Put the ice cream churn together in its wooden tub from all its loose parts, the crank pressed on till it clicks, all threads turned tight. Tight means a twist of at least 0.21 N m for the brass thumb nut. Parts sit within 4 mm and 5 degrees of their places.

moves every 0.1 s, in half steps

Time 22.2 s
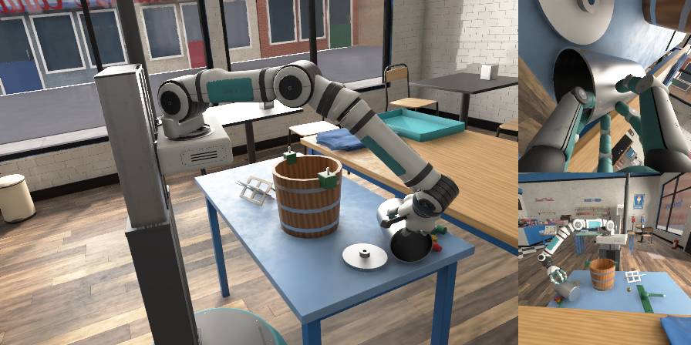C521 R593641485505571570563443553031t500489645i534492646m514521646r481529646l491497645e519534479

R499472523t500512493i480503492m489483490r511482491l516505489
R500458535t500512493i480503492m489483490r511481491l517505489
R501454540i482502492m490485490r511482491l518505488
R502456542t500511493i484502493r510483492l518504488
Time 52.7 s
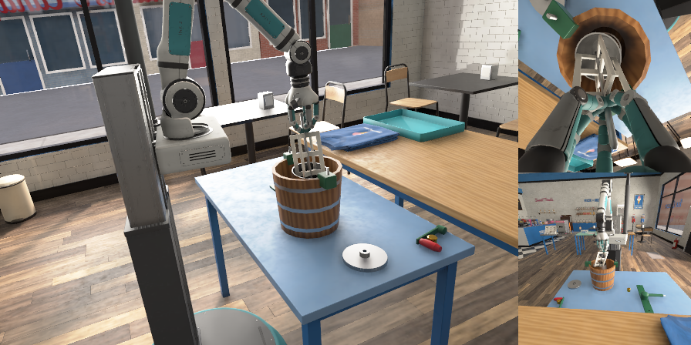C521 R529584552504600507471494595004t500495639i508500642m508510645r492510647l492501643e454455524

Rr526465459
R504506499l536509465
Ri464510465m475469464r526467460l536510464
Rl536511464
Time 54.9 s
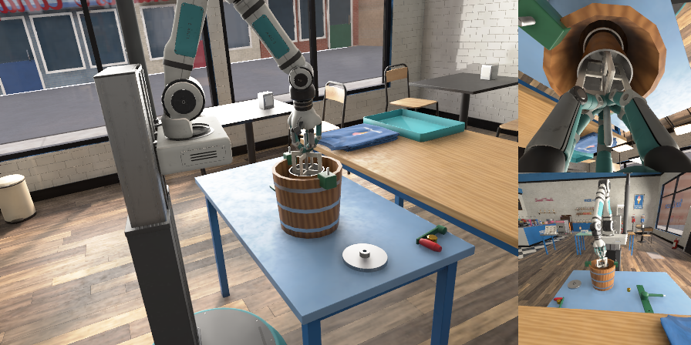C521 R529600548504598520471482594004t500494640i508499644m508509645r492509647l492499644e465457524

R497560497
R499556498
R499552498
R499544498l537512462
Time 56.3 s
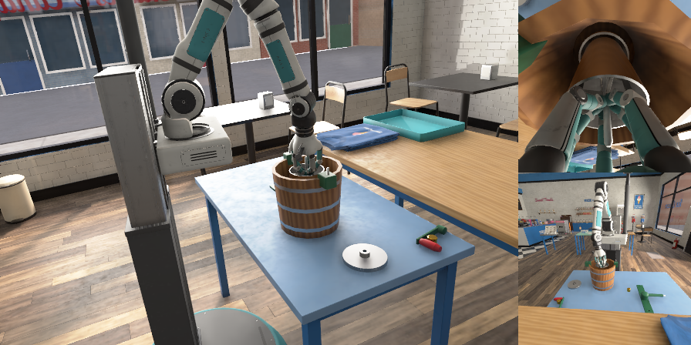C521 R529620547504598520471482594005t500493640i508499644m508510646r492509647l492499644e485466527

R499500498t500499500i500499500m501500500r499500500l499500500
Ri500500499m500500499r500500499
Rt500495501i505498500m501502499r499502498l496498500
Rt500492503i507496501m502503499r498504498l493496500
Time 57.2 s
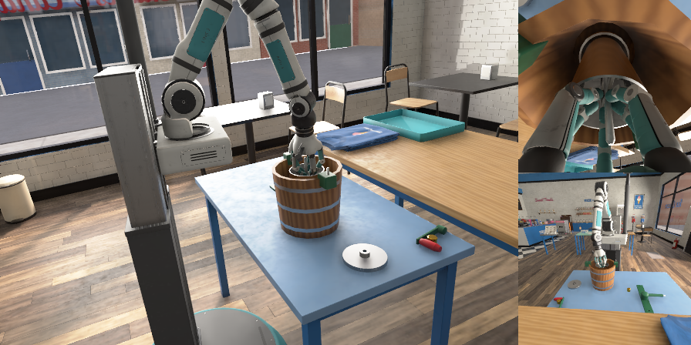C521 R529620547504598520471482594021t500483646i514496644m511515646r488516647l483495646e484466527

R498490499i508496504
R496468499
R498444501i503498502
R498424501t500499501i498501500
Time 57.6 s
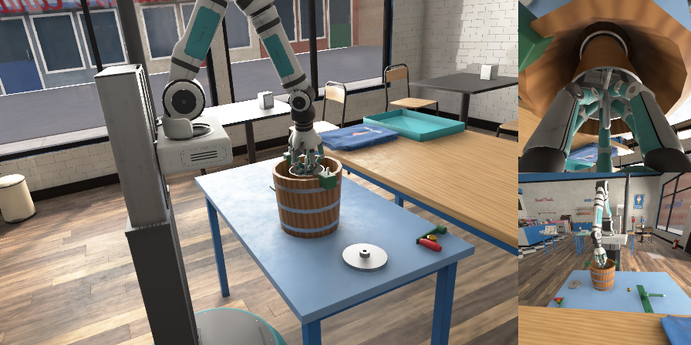C521 R529613548504598520471482594021t500483646i522492648m511515646r488516647l483495646e478462526

R504418495501502498500t500495501i500501499m503503501r498503500l496498501
R518424482502504492500t500492501i504499499m505506501r496505500l493497501
R536444463501506482500t500489500i508498499m506509500r494508500l490497500
R555472443501508469500t500489500i509497500m506509500r494508500l490497500
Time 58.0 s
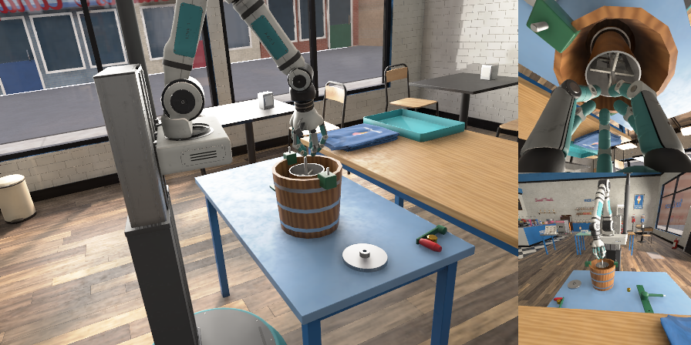C521 R533598544512597520472484595033t500475647i524492647m515520647r486520647l477492646e464457523

R567494428498510466500t500493500
R577502419492510485500
R583504416488510505500t500499500
R586508415488508513500
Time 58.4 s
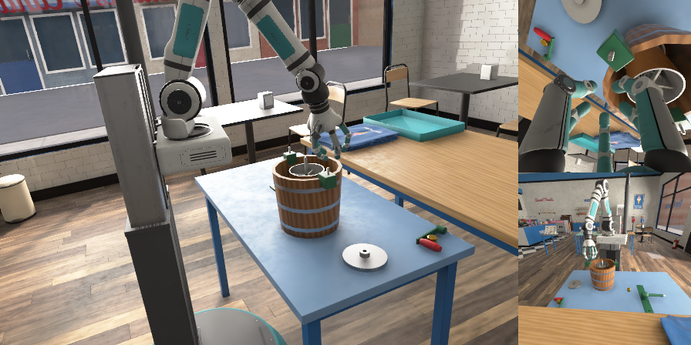C521 R550597527524596515477491597047t500468647i530490647m519526647r481525647l470490646e470459519

R582516414488506513500
R570534412489504509500
R555554414489502503500
R534576422491500503500
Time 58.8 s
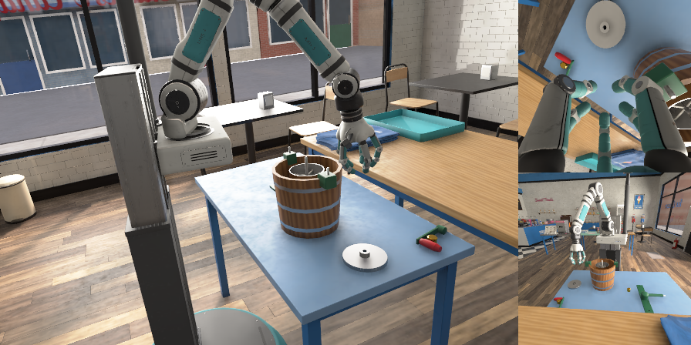C521 R566605508517598506480497598048t500468646i530490647m519526647r481526647l470490647e487467513

R516592434491498508500
R500604446492494512500
R486608456494494513500
R478610462496494513500
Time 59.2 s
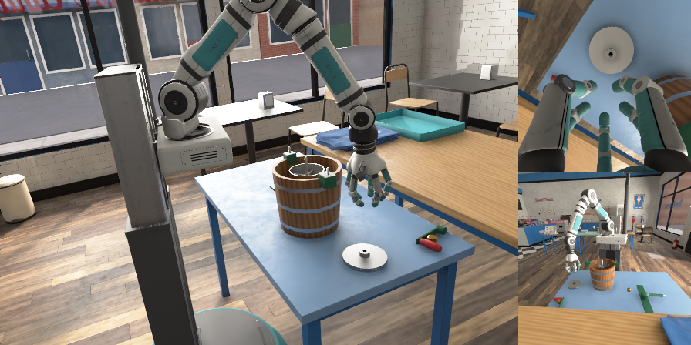C521 R567627496508600502477500597048t500468646i530490647m519526647r481526647l470490647e503481507

R475606463497496511500
R481600467497496510500
R485588475498496508500
R489566486
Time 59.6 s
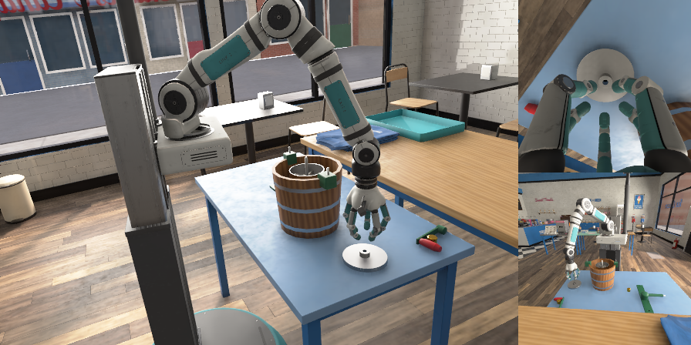C521 R563649489500600501474499597048t500468646i530490647m519526647r481526647l470490647e514497501

R495544496
R498520499
hold
hold
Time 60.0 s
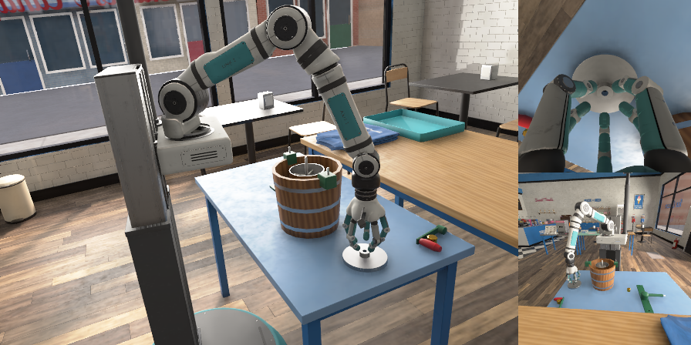C521 R562655488500600500474500597048t500468646i530490647m519526647r481526647l470490647e517502500

R498498501
hold
hold
R499498504
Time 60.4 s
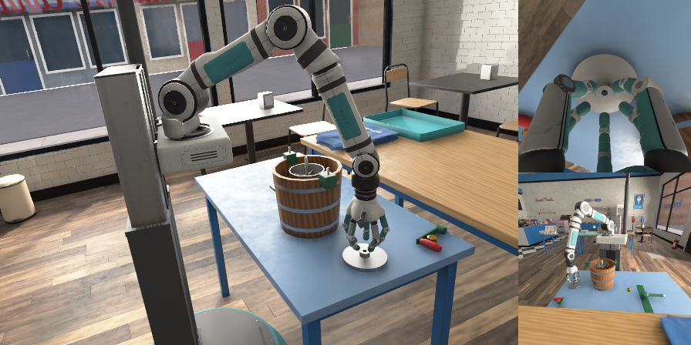C521 R562655488500600500474500597048t500468646i530490647m519526647r481526647l470490647e517502500

hold
hold
R498500499
R498514499
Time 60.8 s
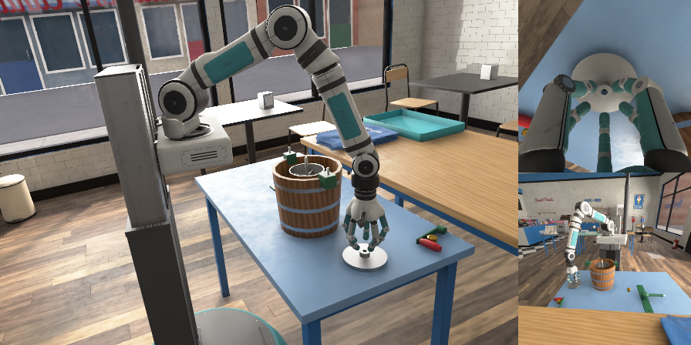C521 R562656488500600500474500597048t500468646i530490647m519526647r481526647l470490647e517502500

R498530501t500501500i498501500m499498500r501499500l502500500
R496534501498500499500t500505500i494502500m497495500r503496500l505501500
R498528499t500508500i491503500m495493500r505493500l508503500
R500516500t500511500i489503500m493491500r507491500l510504500
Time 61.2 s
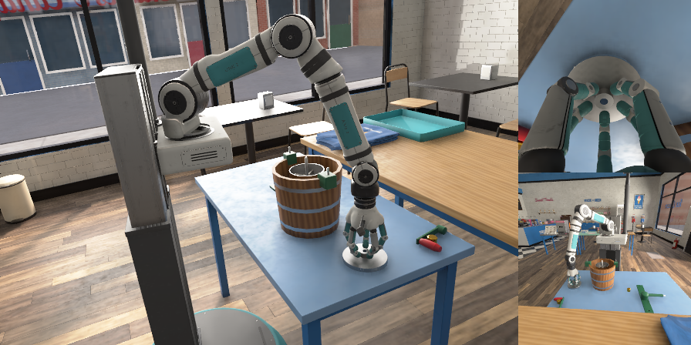C521 R562663488500600499474501597037t500474647i524492647m516521647r484521647l475492647e519507500

Rt500511500i494502500m493491500r507491500l511504500
Rt500505500i494502500m496495500r503495500l505502500
Rt500501499i498501499m499498499r502498499l502500499
Rt500507496i487504494m493490493r506492494l511503494
Rt500515492i479506487m487482487r512484488l520506488
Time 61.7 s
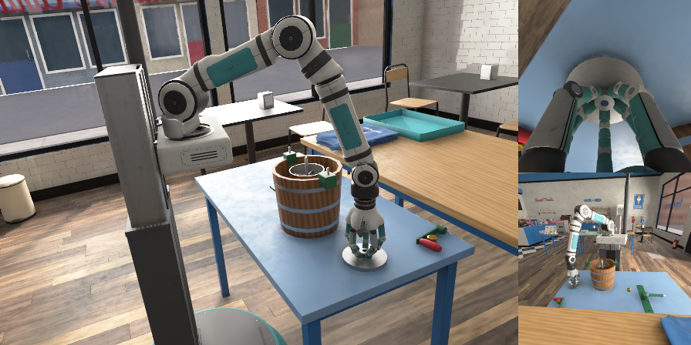C521 R562663489500600499474501597025t500479647i520494647m512517647r488516647l480494647e520508500

Rt500520489i473508482m483477482r515479484l527508483
Rr515480484l526509483
Rt500518489m484478483
hold
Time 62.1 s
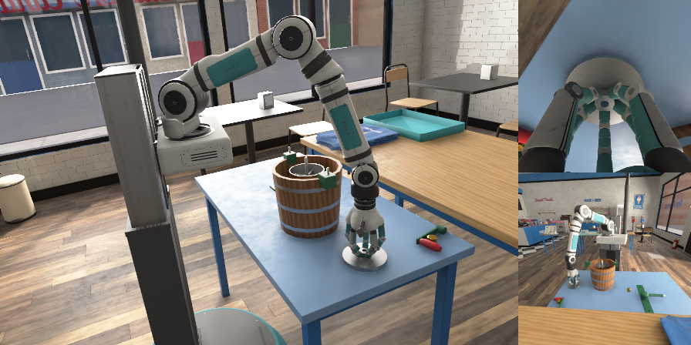C521 R562663489500600499474501597022t500481646i518495646m512516647r489515646l481494646e520508500

hold
hold
R498476499
R498450499
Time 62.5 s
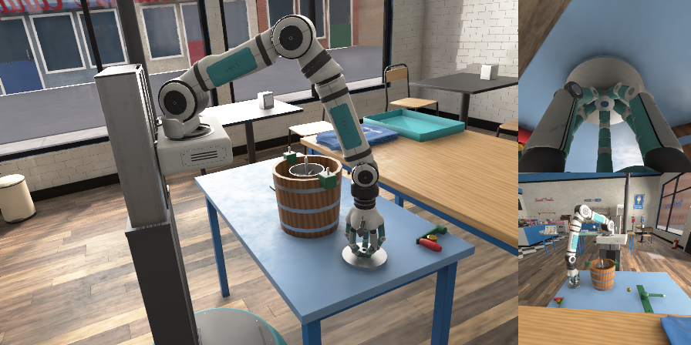C521 R562661489500600499474501597022t500481646i518495646m512516647r489515646l481494646e519507500

R498422501501502498500
R494404505501506498500
R493388508499510496500i474506483m484477482l525510483
R493382510500512494500
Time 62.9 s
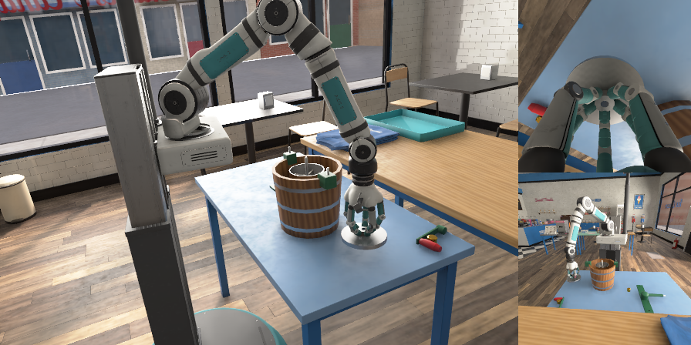C521 R562642489502600499478501598022t500481646i518495646m512516647r489515646l481494646e510491502

R492380512500512494500
R492380512498514491500
R492380512499514489500
R490380512499514489500
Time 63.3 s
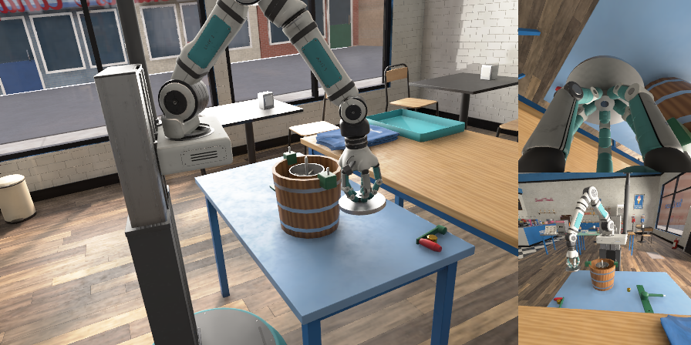C521 R560615492509600498488503599022t500481646i518495646m512516647r489515646l481494646e493472508

R486384519499514489500
R481390530499512489500
R467410553502506492500
R456434577504502499500
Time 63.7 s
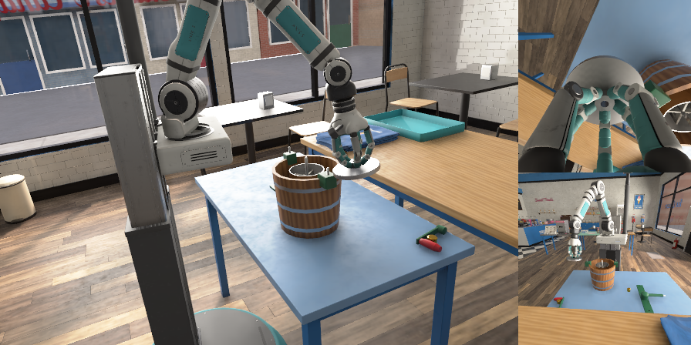C521 R556592499517598496497504600022t500481646i518495646m512516647r489515646l481494646e473460514

R447464593505496506500i473505483m483478482r514480485
R443488600503492509500
R442500604503488511500
R442506604503486511500
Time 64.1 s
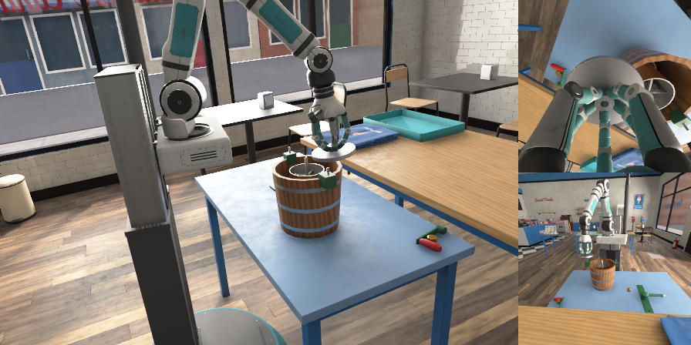C521 R544588521512599499492502600022t500481646i518494646m512516646r489515646l481494646e462456520

R442510604502484513500
R442512602500484513500
R450518591500484513500
R457526575501486511500
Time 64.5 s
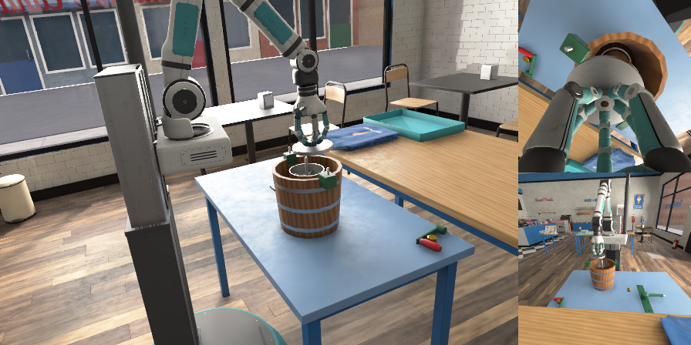C521 R532590543503600499480501598022t500481646i518494646m512516646r489515646l481494646e460456525

R474534544500490506500
R489536516
R498524499
R499508496502500501500
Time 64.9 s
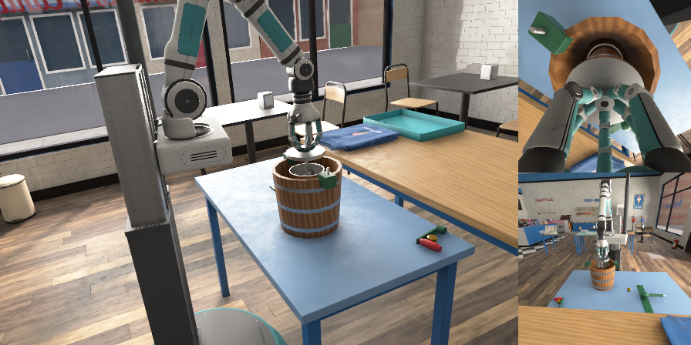C521 R529597549500600499476501597022t500481646i518494646m512516646r489515646l481494646e465458528

hold
hold
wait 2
R501498496
hold
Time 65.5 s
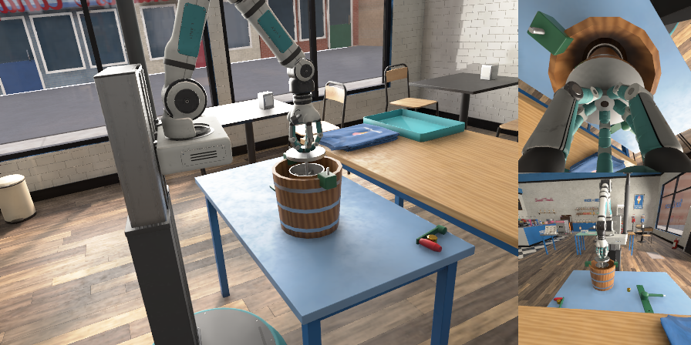C521 R529598549500600500476500597022t500481646i518494646m512516646r489515646l481494646e465458528

hold
hold
R497500497
R499504498
R499510498499500502500
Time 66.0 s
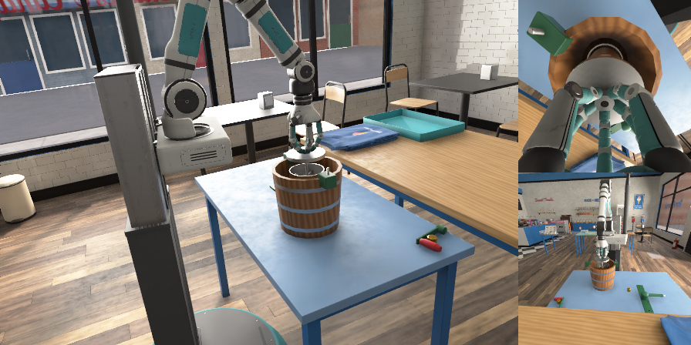C521 R529599549500600500476500597022t500481646i518494646m512516646r489515646l481494646e466458528

R499514498
R499518498i473505483r513481486
R499520498
R497528497
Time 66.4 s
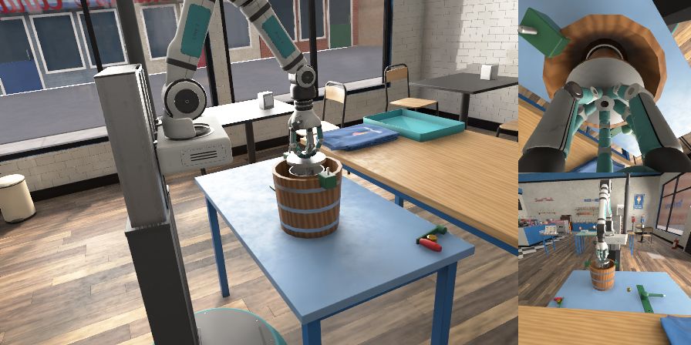C521 R529603548499600499476501597022t500481646i518494646m512516646r489515646l481494646e470459529

R499536498
R499536498
R499532498
R499524498
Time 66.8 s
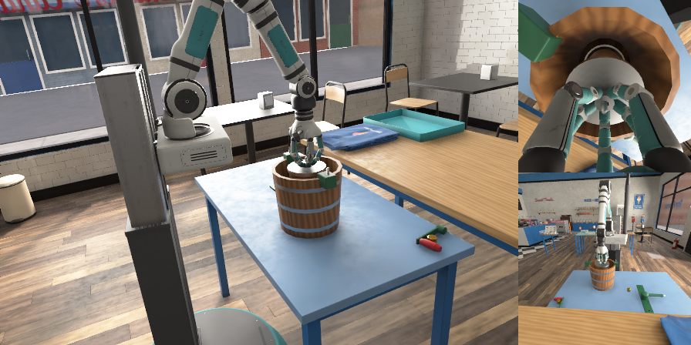C521 R529611548499600499476501597022t500481646i518494646m512516646r489515646l481494646e477462532

R499516498
R499508498
hold
hold
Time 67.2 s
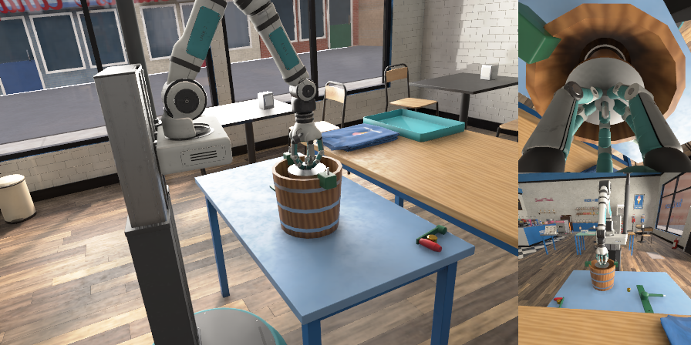C521 R529613548500600499476501597022t500481646i518494646m512516646r489515646l481494646e479463532

hold
Rt500509495i485502492m491488492r507490494l513506492
R497500497t500500501i499500500m500499500r500499500l501500500
Rt500499500i501500500m500501500r500501500l499500500
Rr500501500
Rt500500499i500500499m500500499r500501499l500500499
Rt500499499i500500499m500500499r499501499l499500499
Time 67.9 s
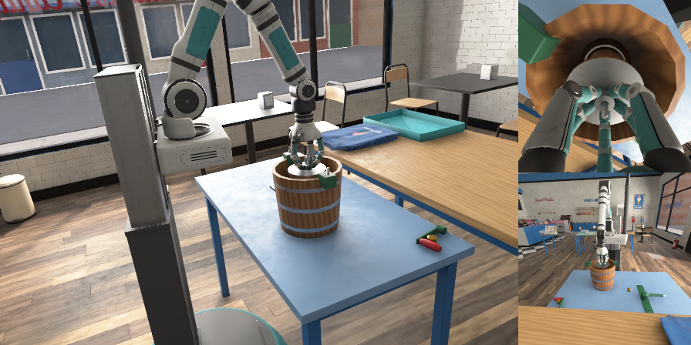C521 R529613548499600499476501597027t500479646i520494647m513518647r488517646l479493646e479463532

Rt500495500i504498500m503504500r497504500l495499500
Rt500490500i510496500m506508500r494508500l491497500
Ri510496500m506508500l491497500
Rt500495500i506498500m504505500l495498500
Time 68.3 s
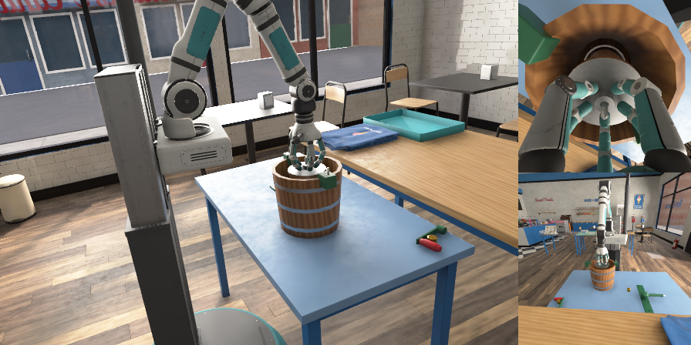C521 R529613548499600499476501597044t500469646i529491646m518524646r483524646l471491646e479463532

R499494498m501502500r498502501
R499476498
R498454499t500498500i502499500m501502500r498502500l497499500
R502434507501502496500t500494500i506498500m503504500r496505500l494498500
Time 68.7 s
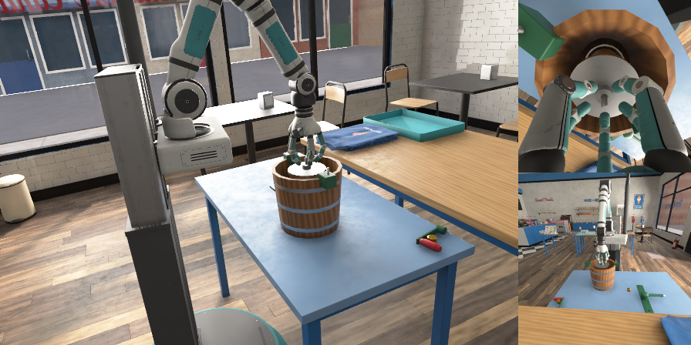C521 R529606549500600499477501597048t500468646i530490647m519526647r482526646l470490646e474461531

R508428521502506492500t500491500i509497500m505507500r494507500l491497500
R519450556510512480500t500489500i511497500m507509500r493509500l490496500
R532478587518520468500t500490500i510497500m507509500r494509500l490497500
R539494601525526464500
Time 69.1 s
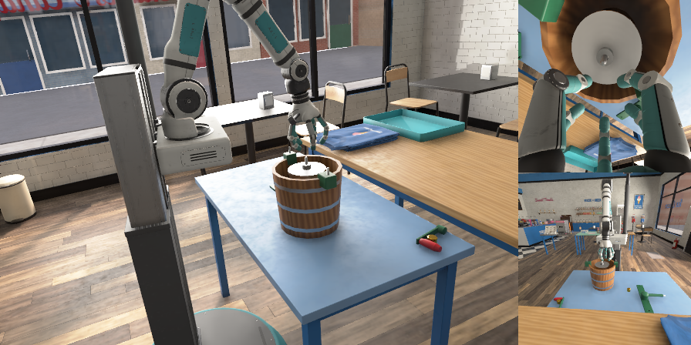C521 R535597563518598507488495599071t500456646i541487647m526535647r474535646l459487646e465458530

R539498606531528467500
R532506608530528478500i502499500
R528518609528530490500
R519530610525532501500
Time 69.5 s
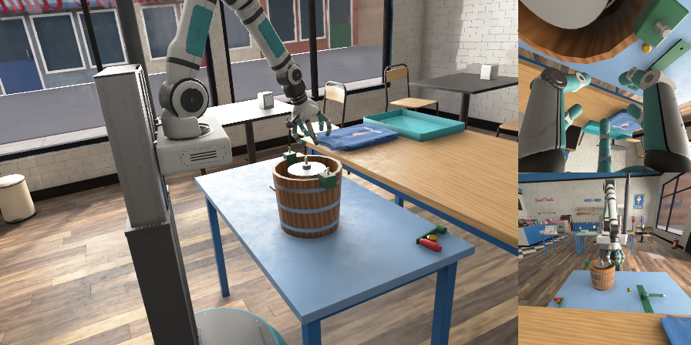C521 R542600587534592521508475597076t500454646i544486647m527538647r473538647l456486646e469460538

R510542607520532510500
R497556601516530515500
R488566597516530517500
R483570593514530517500
